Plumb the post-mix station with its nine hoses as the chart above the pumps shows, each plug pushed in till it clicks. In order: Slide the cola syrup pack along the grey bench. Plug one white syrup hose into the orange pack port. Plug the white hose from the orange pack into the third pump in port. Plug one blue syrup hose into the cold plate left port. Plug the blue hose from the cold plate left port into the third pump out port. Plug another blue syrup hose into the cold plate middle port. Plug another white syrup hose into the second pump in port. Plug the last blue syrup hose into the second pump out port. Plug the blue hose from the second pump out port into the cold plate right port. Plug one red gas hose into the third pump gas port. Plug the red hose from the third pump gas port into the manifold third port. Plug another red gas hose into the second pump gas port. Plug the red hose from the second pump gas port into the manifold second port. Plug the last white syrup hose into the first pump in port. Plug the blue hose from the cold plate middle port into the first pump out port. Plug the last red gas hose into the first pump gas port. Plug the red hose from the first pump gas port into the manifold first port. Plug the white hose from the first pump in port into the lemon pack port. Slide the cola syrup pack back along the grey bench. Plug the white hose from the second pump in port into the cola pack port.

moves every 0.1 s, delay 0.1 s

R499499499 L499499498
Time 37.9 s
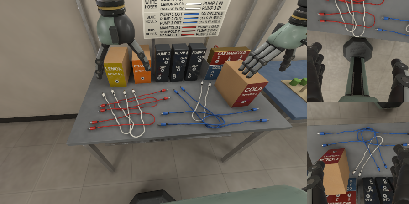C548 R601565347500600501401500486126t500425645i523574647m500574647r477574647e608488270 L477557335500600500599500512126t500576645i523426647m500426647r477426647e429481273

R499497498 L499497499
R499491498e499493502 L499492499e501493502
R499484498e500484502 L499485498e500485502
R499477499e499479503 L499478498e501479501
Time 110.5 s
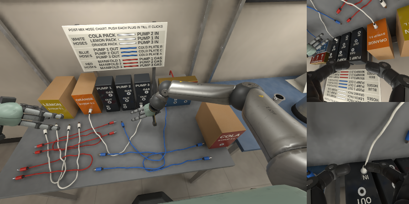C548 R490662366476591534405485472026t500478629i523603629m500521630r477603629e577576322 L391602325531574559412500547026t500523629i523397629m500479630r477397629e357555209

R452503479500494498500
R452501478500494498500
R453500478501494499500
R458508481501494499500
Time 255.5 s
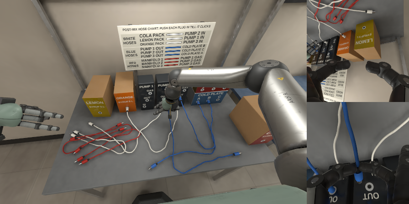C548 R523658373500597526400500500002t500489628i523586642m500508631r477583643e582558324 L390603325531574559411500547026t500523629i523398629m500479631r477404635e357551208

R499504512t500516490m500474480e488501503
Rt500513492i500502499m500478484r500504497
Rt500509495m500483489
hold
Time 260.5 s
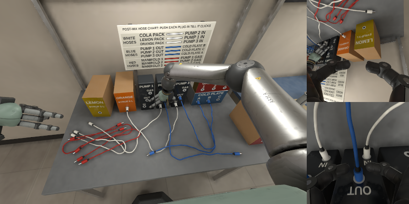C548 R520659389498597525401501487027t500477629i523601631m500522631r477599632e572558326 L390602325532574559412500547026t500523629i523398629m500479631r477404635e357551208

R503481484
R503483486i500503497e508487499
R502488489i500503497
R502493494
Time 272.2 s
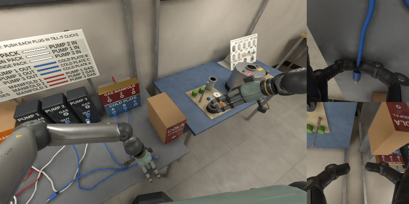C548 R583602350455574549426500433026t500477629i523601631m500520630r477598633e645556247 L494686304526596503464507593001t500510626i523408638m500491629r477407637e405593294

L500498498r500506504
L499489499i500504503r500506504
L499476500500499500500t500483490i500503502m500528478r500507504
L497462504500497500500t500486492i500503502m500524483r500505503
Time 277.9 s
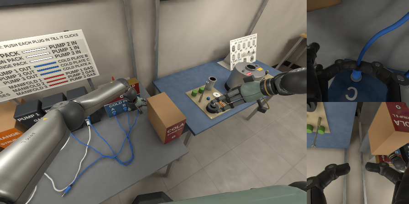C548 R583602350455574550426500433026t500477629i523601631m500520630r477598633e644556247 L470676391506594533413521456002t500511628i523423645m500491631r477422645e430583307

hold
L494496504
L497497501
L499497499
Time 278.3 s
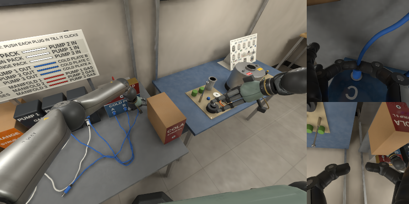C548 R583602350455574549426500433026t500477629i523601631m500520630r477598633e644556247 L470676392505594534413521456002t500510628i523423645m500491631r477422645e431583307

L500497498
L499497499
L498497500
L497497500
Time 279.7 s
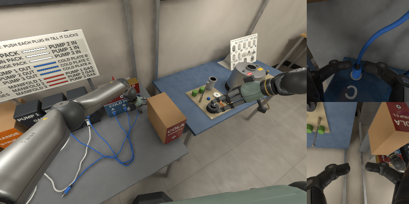C548 R583602350455574549426500433026t500477629i523601631m500520630r477598633e645556246 L470676391505594534413521455022t500521629i523401632m500481630r477401632e431583306

L499483493e490491502
L498477491t500499500i500499499m500501500
L497475489m500501500r500498498
L497478491
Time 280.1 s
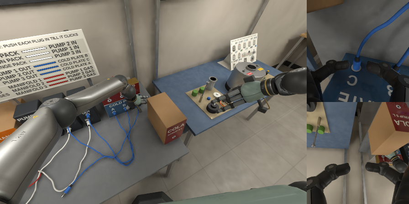C548 R583602350455574549426500433026t500477629i523601631m500520630r477598633e645556246 L470669388505594534413521455027t500523629i523398630m500479630r477399631e425580306

L498484494
L499491496
hold
hold
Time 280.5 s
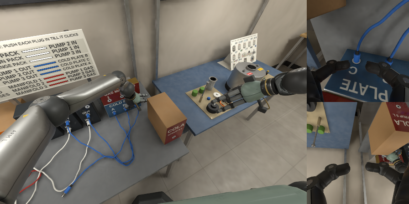C548 R583602350455574549426500433026t500477629i523601631m500520630r477598633e645556246 L470663386505594534413521455025t500522629i523399630m500479630r477399631e420577306

hold
L496487493500501500500
L490475487501502501500
L479468482502505502500
L468469476503509503500
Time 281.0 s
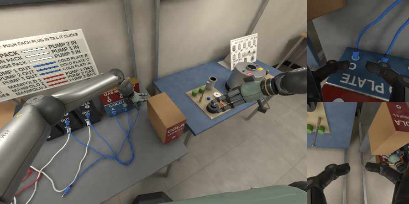C548 R583602350455574549426500433026t500477629i523601631m500520630r477598633e645556246 L468658384505594534412521457025t500522629i523399630m500479630r477399631e415575305

L460471473504511504500
L458473472505512504500e451485476
L458473471505513504500
L459473470505513504500
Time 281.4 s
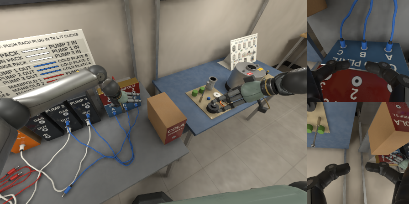C548 R583602350455574549426500433026t500477629i523601631m500520630r477598633e645556246 L453646374506592540406518472025t500522629i523399630m500479630r477399631e395570297

L460474470505513504500
L460474471505513504500
L458474471505513503500
L458474471506513502500
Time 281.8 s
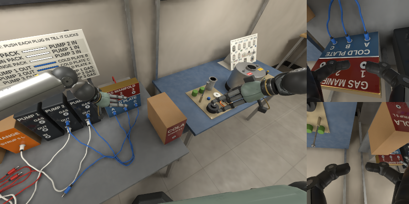C548 R583602350455574549426500433026t500477629i523601631m500520630r477598633e645557246 L436634361508589546401513492025t500522629i523399630m500479630r477399631e375564280

L458474470506513502500
L459474470506513502500
L459473471506514502500
L459473471506514501500
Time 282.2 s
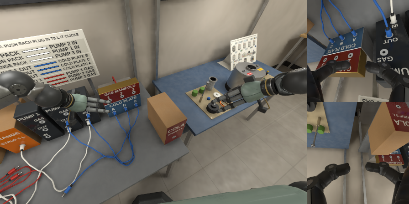C548 R583602350455574549426500433026t500477629i523601631m500520630r477598633e645557246 L418623349515585551401509512025t500522629i523399630m500479630r477399631e360559256

L459474470507514501500
L460474469507513501500
L464474468507512500500
L469476469507511500500
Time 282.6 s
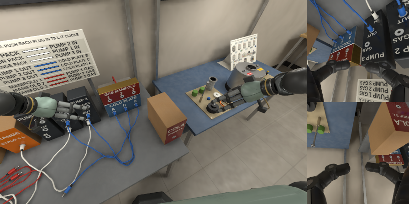C548 R583602350455574549426500433026t500477629i523601631m500520630r477598633e645556247 L401611337524580556406505533025t500522629i523399630m500479630r477399631e355554229

L475481474506509501500
L484486481505506501500
L492493490503503500500
L498498496
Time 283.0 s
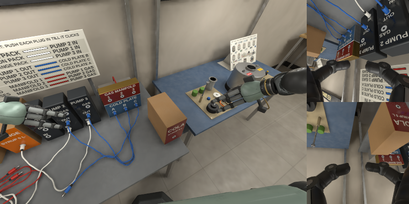C548 R583602350455574549426500433026t500477629i523601631m500520630r477598633e645556247 L390603326530575559411500545025t500522629i523399630m500479630r477399631e356549210

hold
hold
hold
B499504501
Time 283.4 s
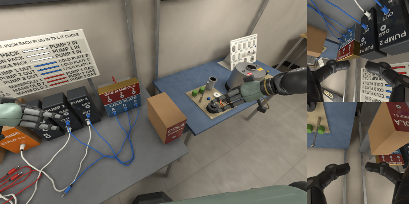C548 R583602350455574549426500433026t500477629i523601631m500520630r477598633e645556247 L390602325531574560411500546025t500522629i523399630m500479630r477399631e356549208

B498511504
B497520508
B495528511
B493536514
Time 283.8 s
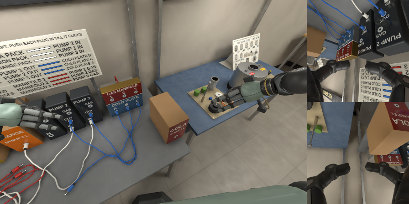C548 R583602350454574549426499433026t500477629i523601631m500520630r477598633e643556247 L389602325531574559411500546025t500522629i523399630m500479630r477399631e354549208

B492543516
B491549519
B490554521
B489559523
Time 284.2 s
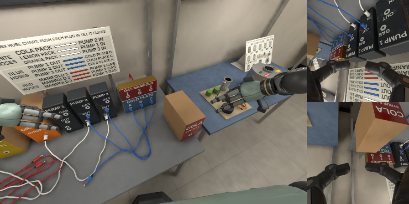C548 R583602350455574549426500433026t500477629i523601631m500520630r477598633e645556247 L389602325531574559411500546025t500522629i523399630m500479630r477399631e356549208

B488562524
B487567526
B486569527
B486570527
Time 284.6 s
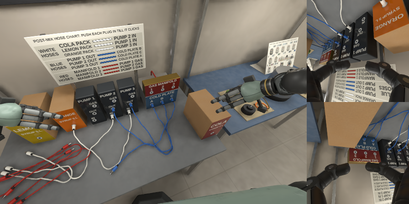C548 R583602350455574549426500433026t500477629i523601631m500520630r477598633e645556247 L390602325531574559411500546025t500522629i523399630m500479630r477399631e356549208

B486570527
B487568526
B487568527
L500499499 B488564525
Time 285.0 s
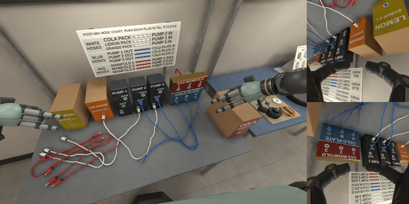C548 R583602350455574549426500433026t500477629i523601631m500520630r477598633e645556247 L390602325531574560411500546025t500522629i523399630m500479630r477399631e356549208

B488562524
B489556521
B490550520
B491544518
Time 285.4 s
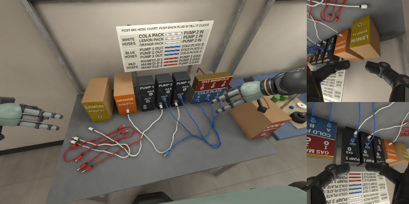C548 R583602350455574549426500433026t500477629i523601631m500520630r477598633e646556247 L390603325531574560411500546025t500522629i523399630m500479630r477399631e357549208

B493538515
B495532512
B496523508
B497515506
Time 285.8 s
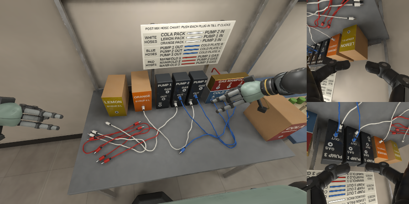C548 R584602350455574549426500433026t500477629i523601631m500520630r477598633e646556248 L390602325531574560411500546025t500522629i523399630m500479630r477399631e357549209

hold
hold
hold
hold
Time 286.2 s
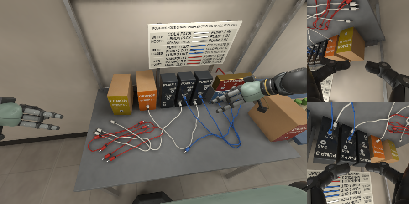C548 R584602350455574549426500433026t500477629i523601631m500520630r477598633e646556247 L390602325531574560411500546025t500522629i523399630m500479630r477399631e357549209

hold
hold
R488505499499496499500
R478514500497491498500
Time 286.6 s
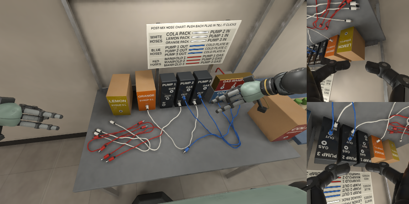C548 R583602350455574549426500433026t500477629i523601631m500520630r477598633e645556247 L389602325531574560411500546025t500522629i523399630m500479630r477399631e356549208

R469521501495487496500
R462525500495485495500
R456526499496484495500
R455526498496484495500
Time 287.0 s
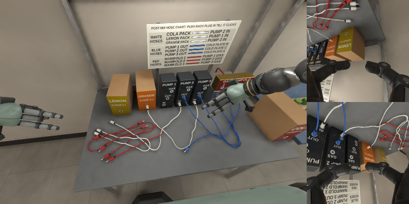C548 R570610351451579536439499421026t500477629i523601631m500520630r477598633e643552260 L389602325531574560411500546025t500522629i523399630m500479630r477399631e356549208

R455526498496483494500
R454527498496483494500e475489554
R454527499497483493500
R456526499497483493500
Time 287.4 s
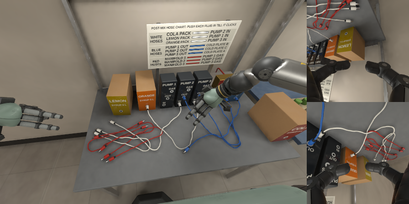C548 R550623350451585519461498408026t500477629i523601631m500520630r477598633e635548282 L390602325531574560411500546025t500522629i523399630m500479630r477399631e356549208

R455527498497483493500
R455526498498484494500
R455526498499484494500e450499544
R456526498500483493500e446500541
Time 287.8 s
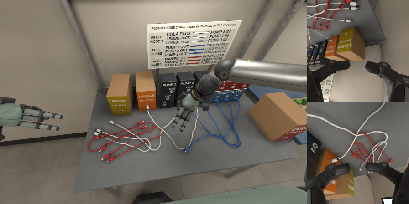C548 R530635349458591503485496401026t500477629i523601631m500520630r477598633e618547304 L390603325531574559411500546025t500522629i523399630m500479630r477399631e357549208

R455526498500483492500e441505538
R455527498500484493500e439509532
R455527498501484493500e437510527
R455528497501484493500e432509522
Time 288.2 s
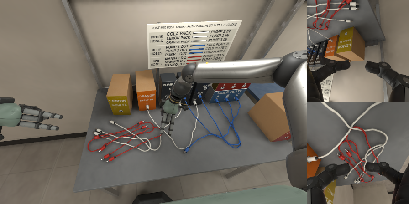C548 R511647349469595493510496401026t500477629i523601631m500520630r477598633e594548320 L390602325531574559411500546025t500522629i523399630m500479630r477399631e357549207

R457526497501484493500
R458524498502484494500
R462528497502486495500
R468532497502489496500
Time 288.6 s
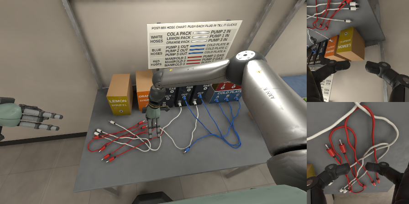C548 R492659348481597488533495406026t500477629i523601631m500520630r477598633e565553327 L390603325531574560411500546025t500522629i523399630m500479630r477399631e357549207

R480529496502494498500
R489522496
R498511498501500500500
R501503499
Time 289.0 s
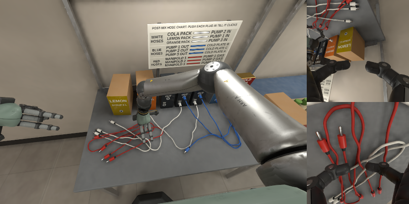C548 R482671347487598488543495410026t500477629i523601631m500520630r477598633e549561326 L390603325531574560411500546025t500522629i523399630m500479630r477399631e358549207

hold
hold
R496507495498502499500t500502500i500502498m500498500
R493516492496505498500m500499500
